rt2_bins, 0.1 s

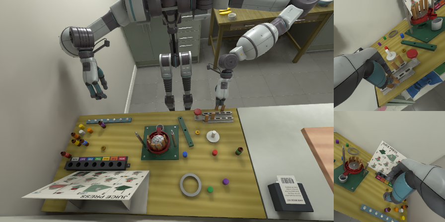R 539 -351 359, 2 0 -100, 100 0 2, 41, tips 21 27 153, 34 89 154, 9 88 155. L 476 264 109, 0 0 -100, -99 14 0, 0, tips 21 -46 152, 25 -68 155, 9 -55 80. Base. Camera 1045 54 899, -55 -12 -82, -2 99 -13

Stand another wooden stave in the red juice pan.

0 128 128 128 128 128 128 168 128 128 128 128 128 128 128 128 128 128 127 138 128 128 128 255 128 128 128 128 128 128 128 128 128 128 128 128
